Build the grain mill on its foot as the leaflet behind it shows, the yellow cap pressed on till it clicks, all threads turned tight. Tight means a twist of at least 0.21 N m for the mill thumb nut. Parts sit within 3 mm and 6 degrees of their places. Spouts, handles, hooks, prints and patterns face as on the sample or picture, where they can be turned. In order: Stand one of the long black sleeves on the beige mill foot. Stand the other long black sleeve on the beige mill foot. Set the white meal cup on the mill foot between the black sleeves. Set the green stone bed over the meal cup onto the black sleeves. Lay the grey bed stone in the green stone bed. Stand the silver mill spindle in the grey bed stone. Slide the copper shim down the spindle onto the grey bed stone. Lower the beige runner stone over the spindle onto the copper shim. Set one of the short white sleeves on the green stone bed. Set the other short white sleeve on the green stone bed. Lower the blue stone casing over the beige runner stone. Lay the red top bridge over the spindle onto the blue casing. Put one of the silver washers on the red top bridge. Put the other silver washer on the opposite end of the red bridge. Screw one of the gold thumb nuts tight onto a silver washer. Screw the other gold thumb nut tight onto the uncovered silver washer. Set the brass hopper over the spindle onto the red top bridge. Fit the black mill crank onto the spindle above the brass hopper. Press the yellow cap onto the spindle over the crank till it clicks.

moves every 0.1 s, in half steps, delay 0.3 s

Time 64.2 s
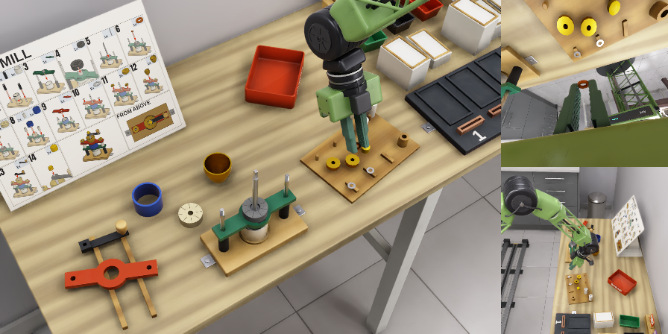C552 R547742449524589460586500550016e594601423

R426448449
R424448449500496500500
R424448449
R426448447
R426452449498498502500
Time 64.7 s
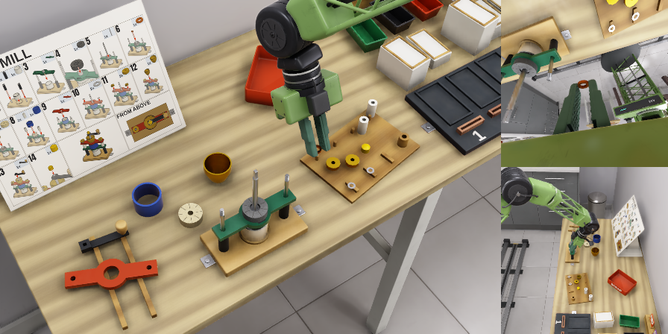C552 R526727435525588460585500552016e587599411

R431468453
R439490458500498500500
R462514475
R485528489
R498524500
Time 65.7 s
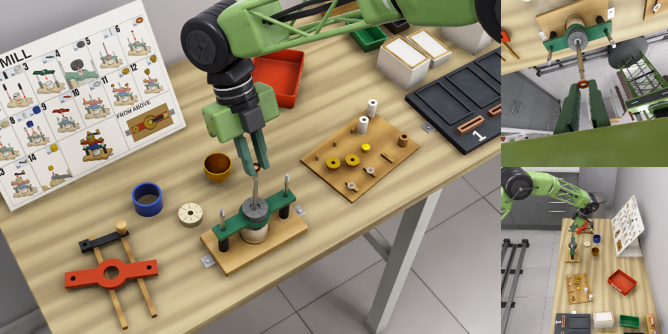C552 R503720419526589461584500554016e577605401

hold
R500508500
R502516498
R500524498
R500526500
R500524500
R500520500
hold
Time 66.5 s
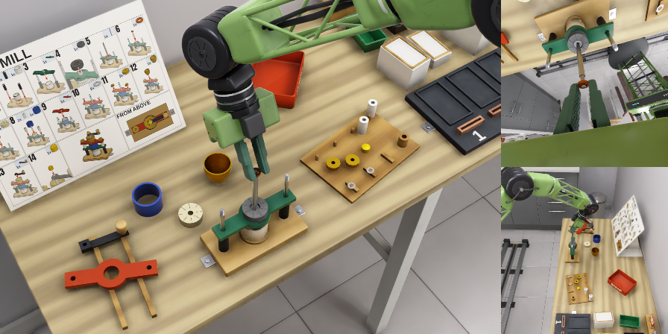C552 R503724419526589461584500555016e575606402

R500504500
hold
hold
R500516500
R500534500
R500554500
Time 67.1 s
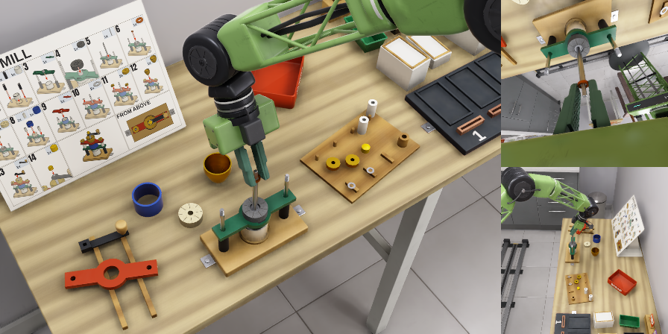C552 R503727419525589461584500555016e575607402

R500564500
R500566500
R498560502
R500542500
R500528500
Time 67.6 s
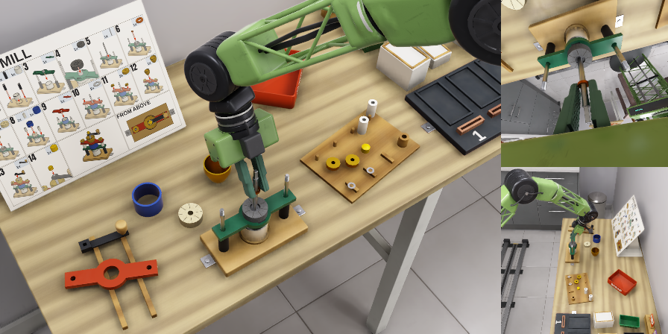C552 R503739419526588461584500554016e570614404

R500512500
R500504500
hold
hold
R500498500500500500510
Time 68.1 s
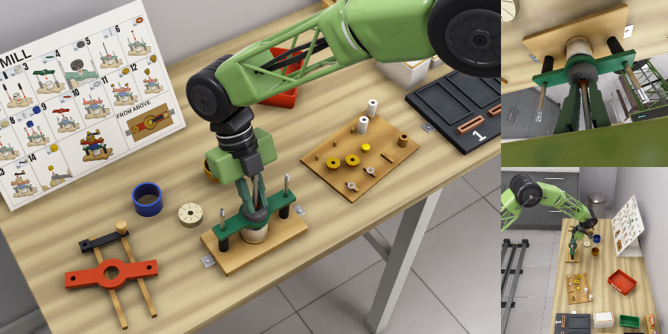C552 R503748419525589461584500554016e568618405

R500498500500500500506
R500498500
hold
hold
hold
hold
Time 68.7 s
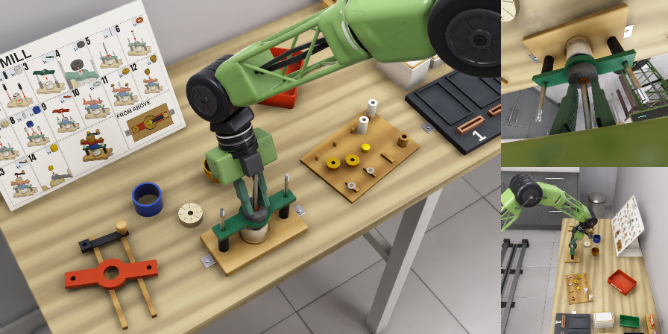C552 R503747419525589461584500554022e568618405

R500482500
R500462500
R502440500
R500432500
R500424500
R500422500
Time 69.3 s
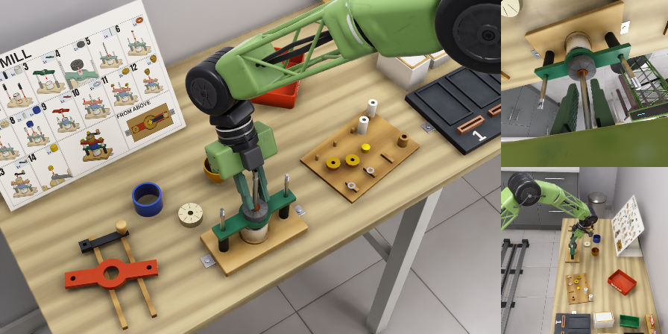C552 R503740419525589461584500554022e570614404

R500424500
R492430503500500500511
R463462513
R431500523502500500514
R416540528502500500500
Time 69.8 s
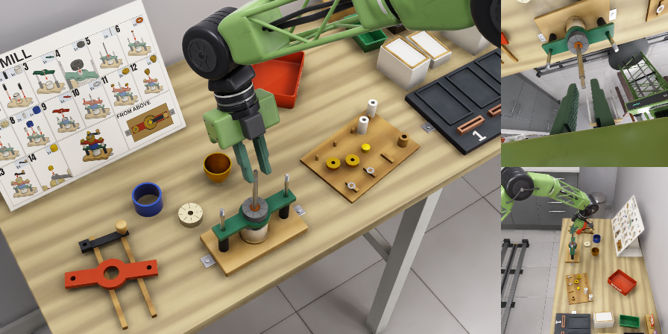C552 R503719419525589461584500554026e577605401

R418562528502500502508
R424580527
R431590523502500502508
R443598518
R455602515502500502506
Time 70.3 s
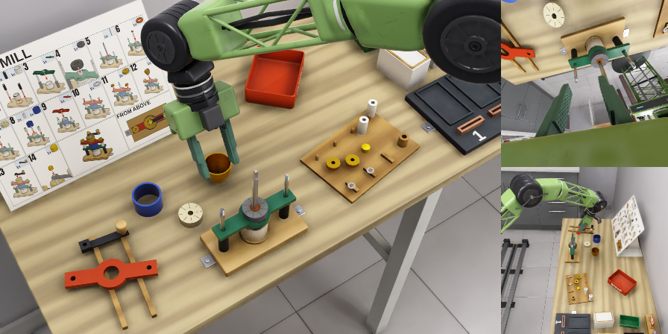C552 R483729426525589463584499555048e563625406

R469606510502500502500
R480598505
R490576503
R496552502500500502500
R500524500
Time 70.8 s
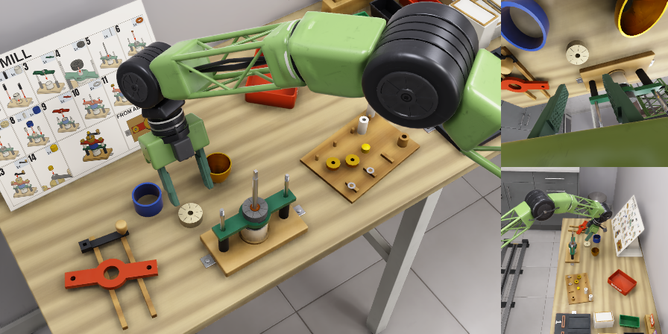C552 R472755430524590464584499555061e552648410

hold
hold
R500500500
hold
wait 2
R498514500
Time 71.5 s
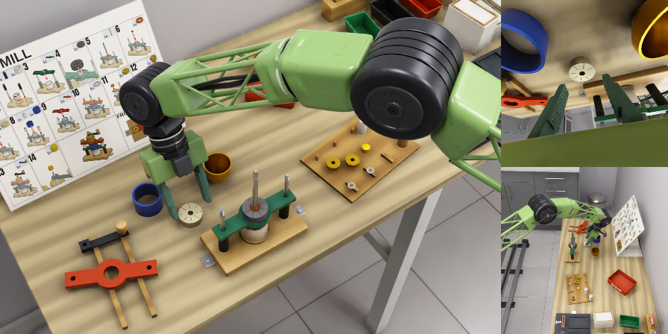C552 R472762430523590464584500555061e550652410

R498530502
R498538502
R500534500500500500489
R500522498
hold
R500500500
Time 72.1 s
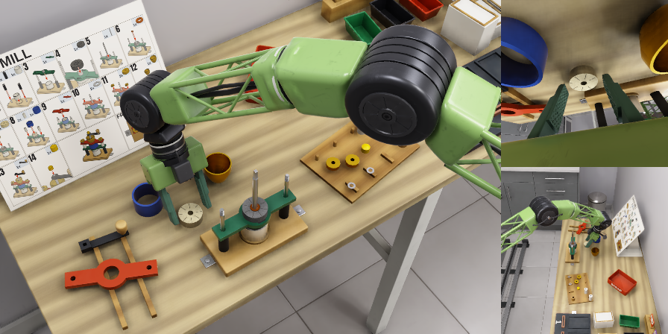C552 R471769430524590464584500555061e549657411

R500500500502500500497
R500502500
hold
R500502500500500500492
hold
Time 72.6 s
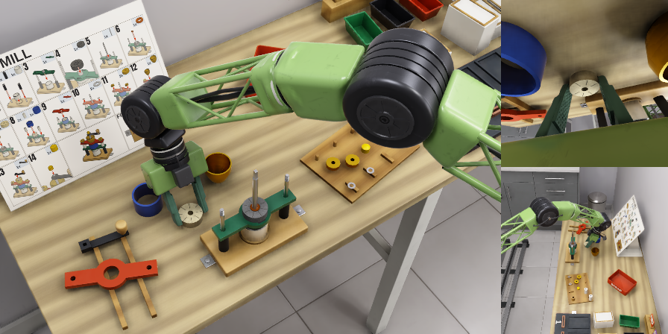C552 R471770430524591465584499555047e549657411

hold
hold
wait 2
R502482500
R502462500500496500500
R504434500500492500500
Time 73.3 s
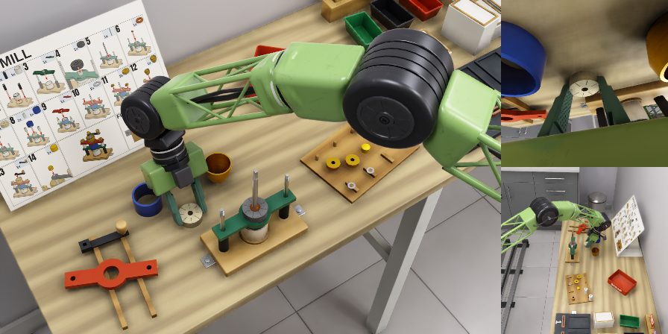C552 R471771430524591465584499555043e549657411

R508416497500488500500
R518400497500484500500
R526394494500482500500
R534398492500482498500
R541400489500482498500
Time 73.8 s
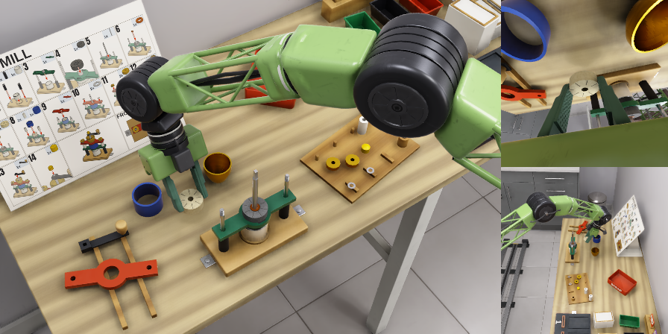C552 R474752430526591467579500562043e552645408

R549406487500482500500
R557410484500484500500
R565416482500484498500
R571424479500482498500
R575442479500482498500
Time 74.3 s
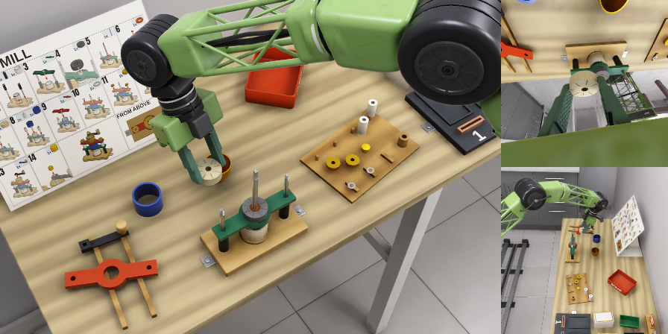C552 R485726426531591472567500574043e563622402

R569466481500484498500
R543502487
R516526495
R502524500
hold
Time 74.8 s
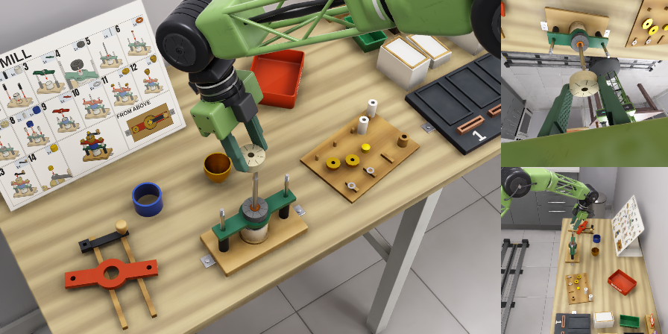C552 R503714421535591477557499582043e575604396

R500498500
hold
hold
hold
hold
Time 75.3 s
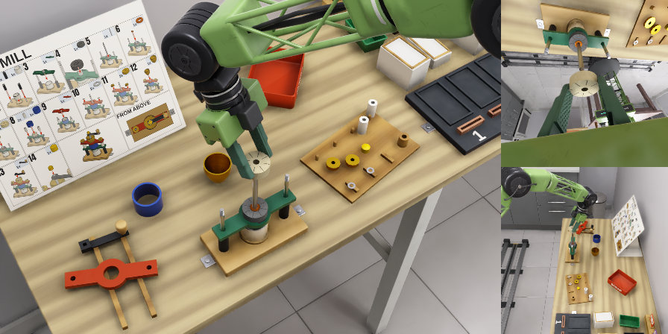C552 R503717421536590477557499582043e574605396

hold
R500508500
R500516500
R498524500
R500526500
R500524500
R500518500
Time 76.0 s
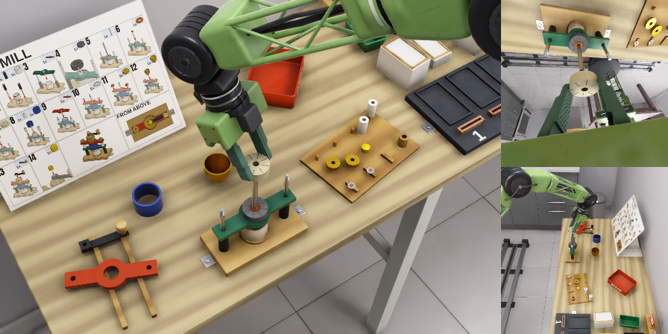C552 R503719421536590477557499582043e573606396

R500510500
hold
hold
R500516500
R500536500
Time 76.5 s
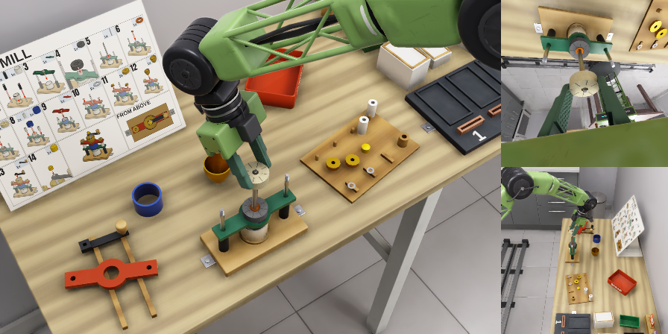C552 R503724421536590477557499582043e572608397

R498554500
R500564500
R500568500
R500564500
R500544500500498502500
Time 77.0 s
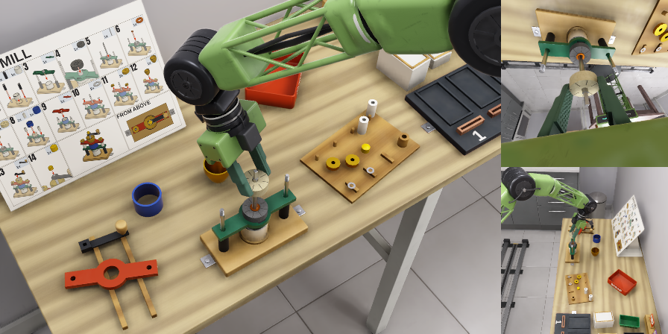C552 R503733421536590477557499582043e568613398

R500528500
R500512500
hold
hold
R500500500500500500513
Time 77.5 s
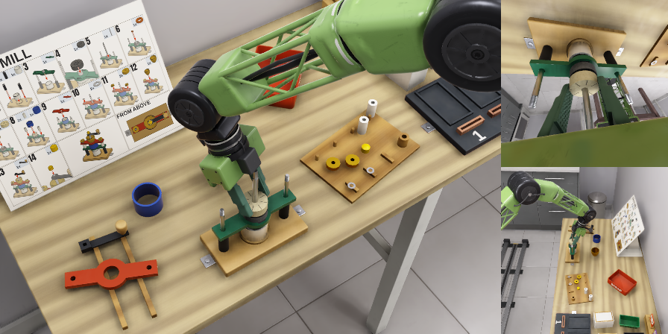C552 R503746421535591477556499583043e565618400

hold
hold
hold
hold
hold
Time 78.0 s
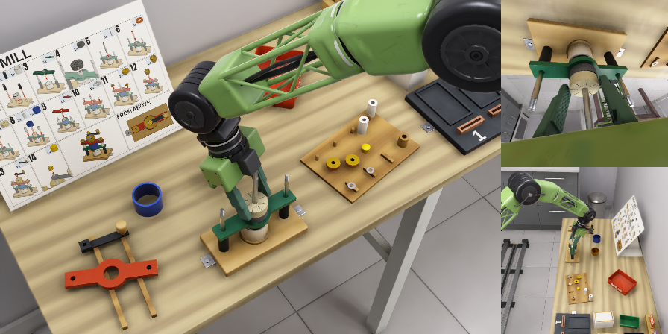C552 R503746421535591477556499583056e565618400

R500482500
R500462500
R500440500
R500430500
R500424500
R500422500500502500500
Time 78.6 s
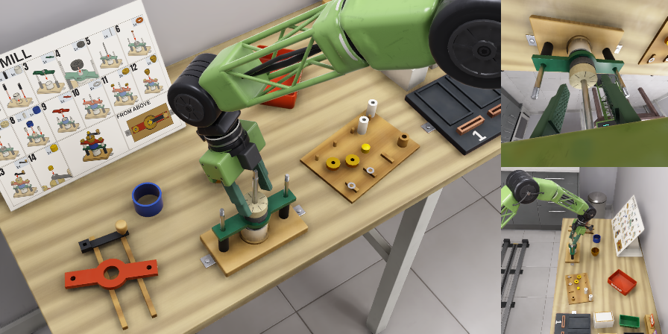C552 R503738421535591477556499583056e567614399

R502422502500504500500
R507426510502508504496
R527458536507514508500
R549494565509520509493
R560522580507520512500
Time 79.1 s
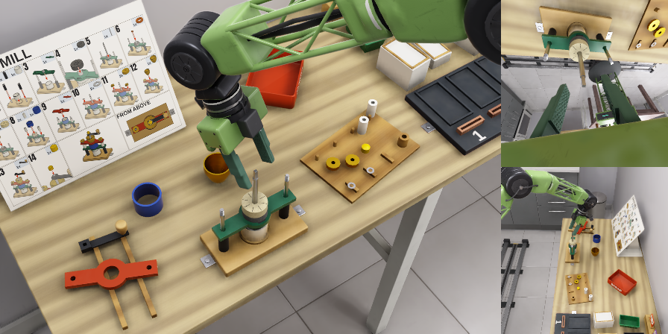C552 R503718422533591477559499581056e575604396

R564532582507520510491
R564538582509518509500
R562540582511518509494
R564536580511518507500
R564538582511518507497
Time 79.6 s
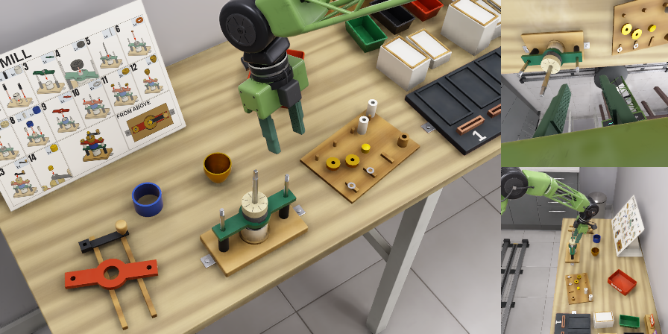C552 R519722442520595479572500569047e588596407

R564540582511518507500
R564538582511518507500
R562538584511518507500
R564538584511518507495
R564538582513520507500
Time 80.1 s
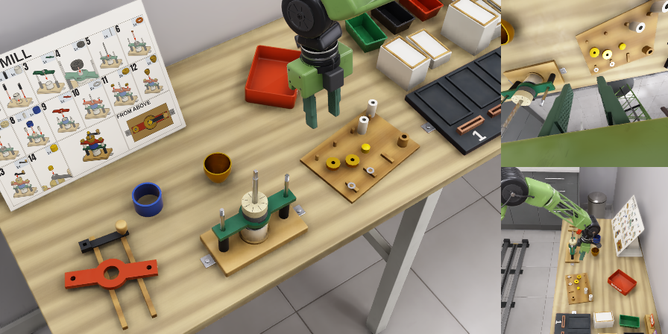C552 R537733464510598485583500555042e599594420

R564538582512520505500
R566538584512518505500
R564538584512518505496
R557546574510516503500
R546554561508512501500
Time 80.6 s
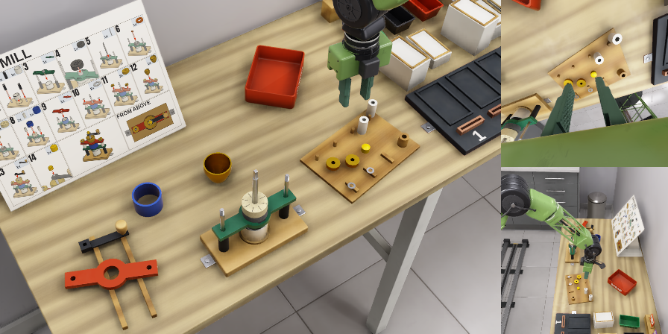C552 R554743486502600494592500540037e609596433

R529552536
R513540515
R502522502
R500510500
hold
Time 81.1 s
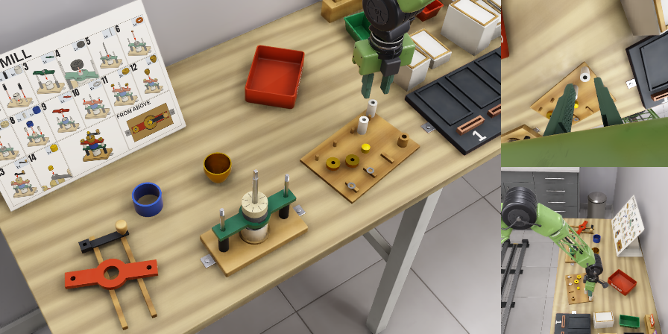C552 R565756499500600500595500531033e612603444

hold
hold
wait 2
R500510500
R500522500
R500532500
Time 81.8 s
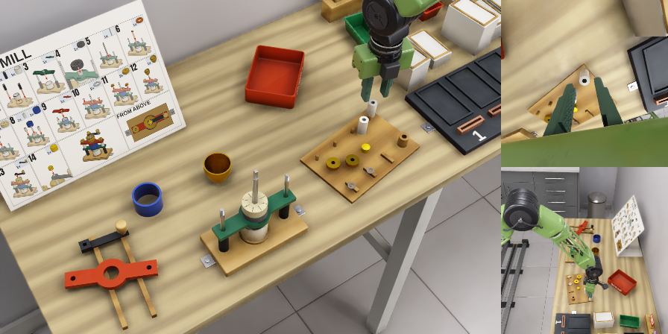C552 R565757499501600500595500531033e611603445

R500534500
R500532500
R500528500500500502489
R500516500
R500508500
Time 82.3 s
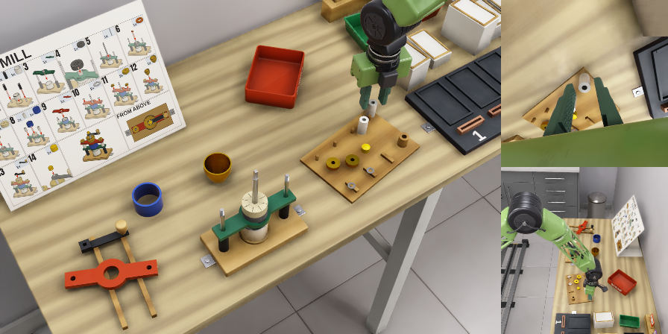C552 R565765499501600500595500531033e609608448

hold
hold
hold
hold
R500500500500500500489
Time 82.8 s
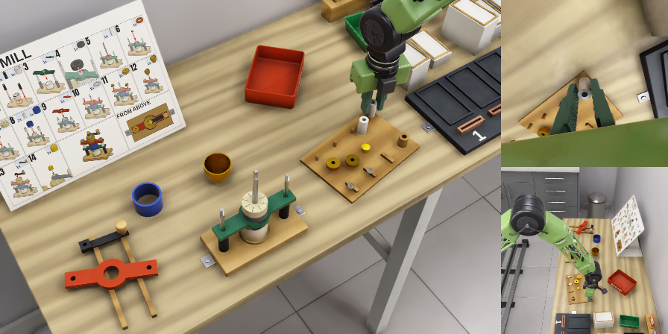C552 R565767499500600500595500531022e608610449

hold
hold
hold
hold
hold
R500484500500500500504
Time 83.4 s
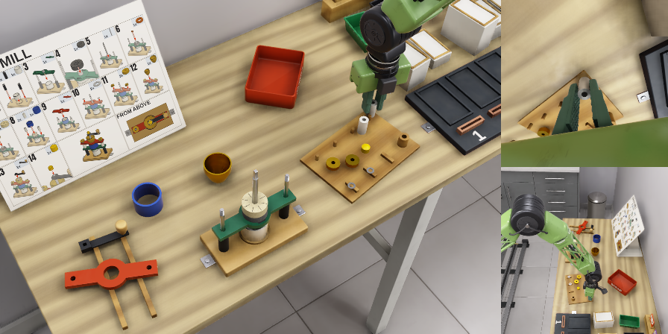C552 R565767499500600500595500531018e608610449

R500464500
R496440494500498500500
R489428485500496498500
R472424466500494498500
R454428447500494500500
R439442432500494500500
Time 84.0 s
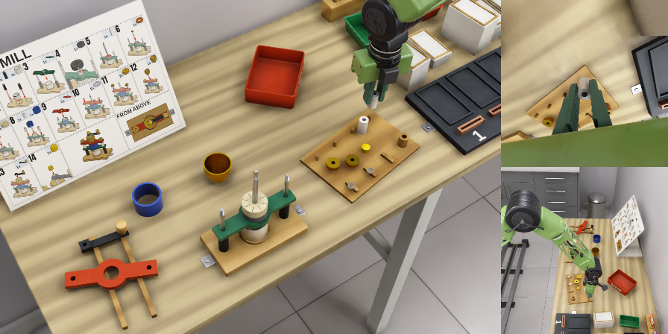C552 R564756498500600500594500533018e611602443

R435456424500494500500
R431462423498494500500
R432462420498494500500
R432462420500494500500
R431460423500496502500
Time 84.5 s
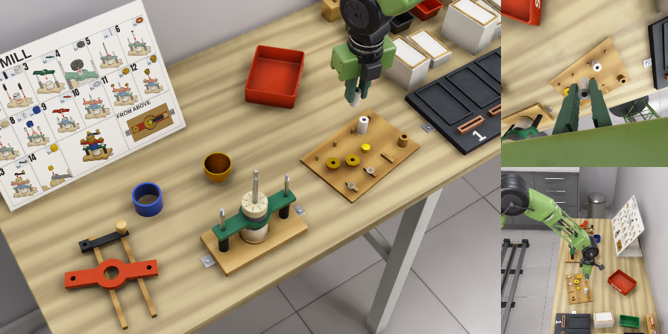C552 R548741480500600500592500538018e606593427

R431462423498496500500
R433462422498494500500
R430462421500494500500
R431460423500494502500
R431462423500494500500
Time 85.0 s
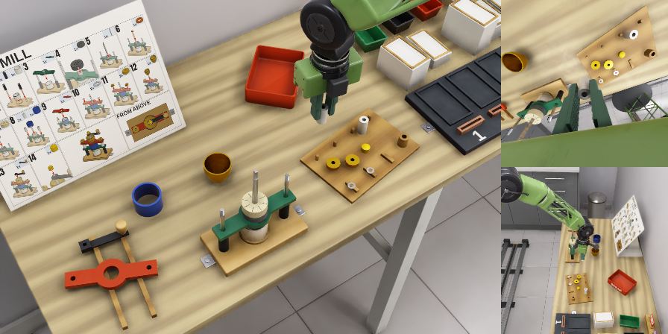C552 R529730459500600500590500543018e599589411

R433462422500494500500
R432462420500494500500
R433462422498494500500
R431464423498494500500
R430470421500494502500
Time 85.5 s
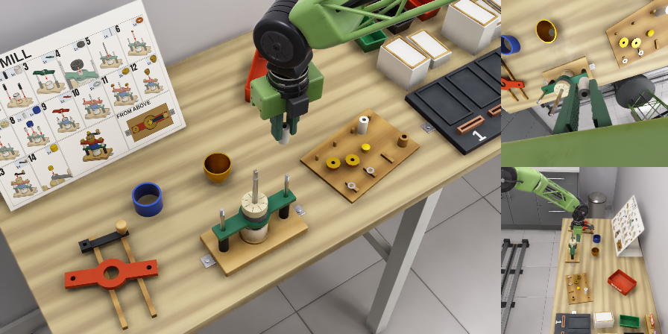C552 R510719438500600500588500548018e593587396

R432492420500492502500
R435520426500492500500
R450556447498494500500
R470578466
R489570485
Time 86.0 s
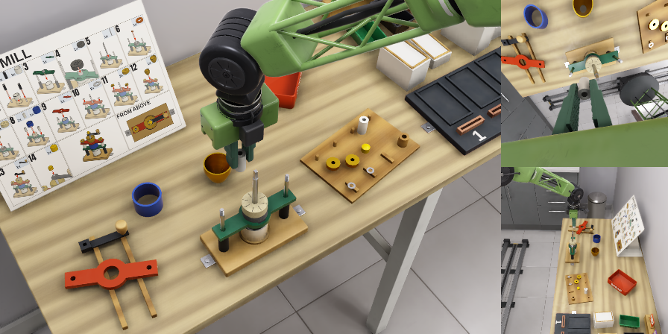C552 R491716417500600500585500553018e583591384

R496550494
R500524502
hold
hold
hold
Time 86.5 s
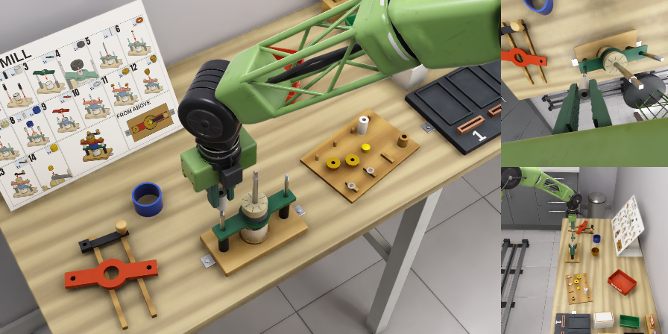C552 R487731413500600499584501554018e575598384

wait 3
R500508500
R500514500
R500518500
R500520500
R500532500
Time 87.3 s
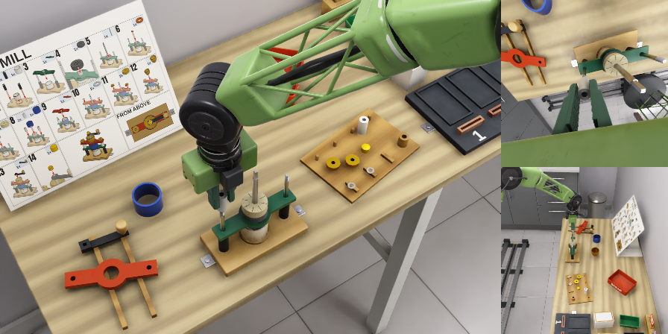C552 R487732413500600499584501554018e575599384

R500546500
R500554500
R500556500
R500542500
R500524500
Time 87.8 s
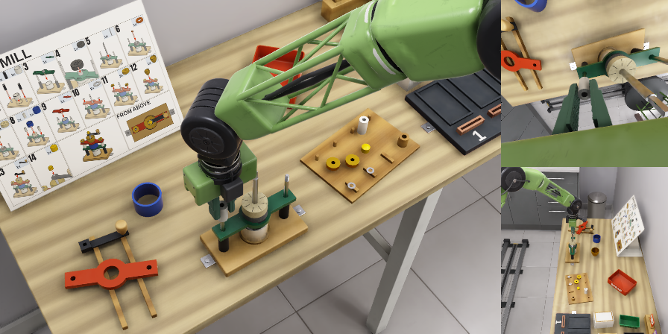C552 R487742413500600499584501554018e571604386

R500510500
hold
hold
R500500500
R500500500500500500511
